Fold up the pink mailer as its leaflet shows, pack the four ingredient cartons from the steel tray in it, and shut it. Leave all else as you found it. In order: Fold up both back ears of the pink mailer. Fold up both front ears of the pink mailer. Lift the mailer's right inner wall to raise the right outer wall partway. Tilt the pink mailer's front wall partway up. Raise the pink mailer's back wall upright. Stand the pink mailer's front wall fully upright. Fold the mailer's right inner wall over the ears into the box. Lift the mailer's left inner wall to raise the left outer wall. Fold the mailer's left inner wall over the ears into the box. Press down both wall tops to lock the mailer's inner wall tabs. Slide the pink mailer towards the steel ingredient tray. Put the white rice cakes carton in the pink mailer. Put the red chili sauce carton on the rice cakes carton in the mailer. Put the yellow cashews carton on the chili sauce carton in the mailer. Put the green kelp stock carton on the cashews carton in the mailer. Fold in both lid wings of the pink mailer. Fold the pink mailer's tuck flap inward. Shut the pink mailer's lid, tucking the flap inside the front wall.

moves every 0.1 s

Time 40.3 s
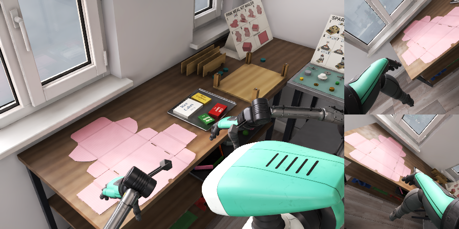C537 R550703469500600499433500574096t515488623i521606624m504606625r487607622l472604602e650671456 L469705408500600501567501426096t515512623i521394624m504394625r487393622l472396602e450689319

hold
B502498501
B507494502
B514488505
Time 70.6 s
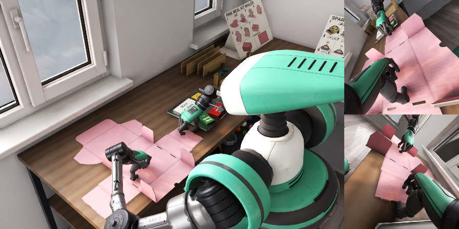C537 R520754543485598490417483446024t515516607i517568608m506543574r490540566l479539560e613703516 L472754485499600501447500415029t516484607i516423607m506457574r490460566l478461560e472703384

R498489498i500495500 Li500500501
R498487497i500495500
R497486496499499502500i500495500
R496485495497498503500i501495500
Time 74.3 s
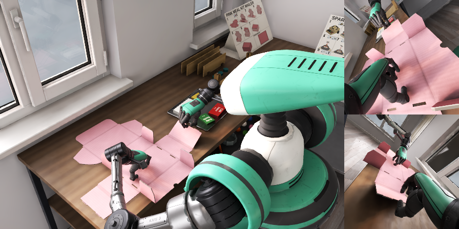C537 R519742539472594481424466445013t514520606i519552606m506543571r490541563l479539557e615703515 L472754485500600501447501415029t516484607i516422608m506457574r490460566l478461560e472703384

hold
hold
Li499496502
hold
hold
hold
hold
hold
Li499496503
hold
hold
hold
Li499496502
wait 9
R494504493499500500500
R491498490501500497500
R487491485504500493500
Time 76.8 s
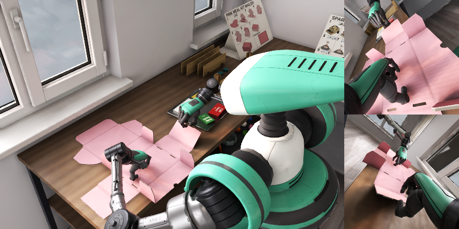C537 R518740537475595483423470444012t514520606i519552606m506543571r490541563l479539557e615702516 L472754485500600501447501415029t516484607i516422608m506457574r490460566l478461560e472703384

R484486481506500490500t502503500i500498500
R482483479507500489500t502503500i500497500m500500499r500500499
R481481480508500489500t502504500i501496500
R481478480508500490500t501505499i501495498l500501499 Lt502501501
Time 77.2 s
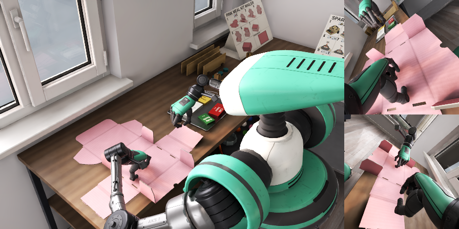C537 R511733529491599493420488442006t516524606i520549606m506543570r490541562l479539557e611699518 L472754485500600501447501415029t516483607i516422608m506457574r490460566l478461560e472703384

R479479478507500491500t501501501i500502502m500500504r500500504l500500503 Li499497502
R477480475506500491500t501504501i499503502
R475484473505500491500t501504501
R473488471505500492500t500505500
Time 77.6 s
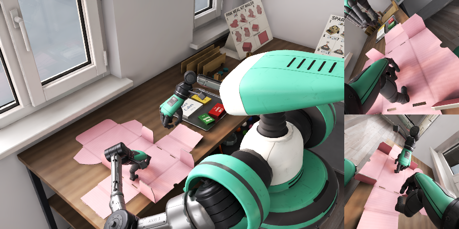C537 R502725519504600502419504441003t518529607i519551607m506543574r490541566l479539560e599696520 L472754485500600501447501415029t516483607i516422608m506457574r490460566l478461560e472703384

R471493469506500492500t500505500 Li499498502
R469499468506500492500t500505500
R470506469506500491500t500505500 Lt502501500
R475509473505500492500t500502499i499508500
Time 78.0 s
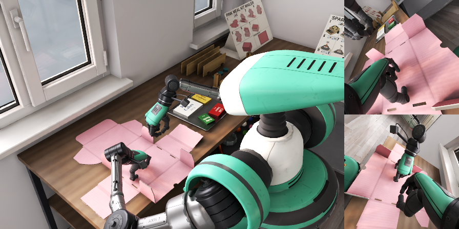C537 R490725506516598511421519442000t517535607i519551608m506543574r490541566l479539560e583694518 L472754485500600501447501415029t516484607i516422608m506457574r490460566l478461560e472703384

R492498494499500502500t500495499i498514500e497498500
R511484517491500513500t500489500i498517500
R528482537485500521500t499486501i498517500
R536491544483500523500t497487501i498513500 L502507499
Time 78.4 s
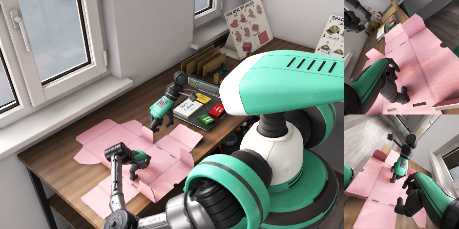C537 R495720513497600498419497441020t517523607i517572608m506543574r490541566l479539560e590695520 L472754485500600501447501415029t516484607i516423608m506457574r490460566l478461560e472703384

R538501546482500524500t499491501i499508500 L503490497
R536508543483500524500t499496500 L504470494e491489492
R534515539484500522500t501499500 L503453494t499500500i500500499e488483491
R531517534486500519500 L504450492t499497499i501502498
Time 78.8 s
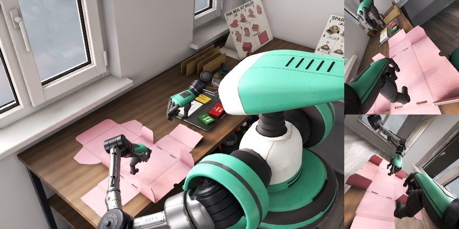C537 R508724528466591475427458447028t516517607i516577608m506543574r490541566l479539560e611701517 L473741483500600501447500415030t517484607i516421609m506457574r490460566l478461560e469699382

R527503528490498513500 L507457484t499491500i501508499
R524486521496496505500 L509466474t500494500i501506500
R520479515502495497500 L513480463t500496499i501505498m500500499r500499499l501500499
R517482511507495492500 L516492456t499502500i500502500m500499500r500499500l501500500
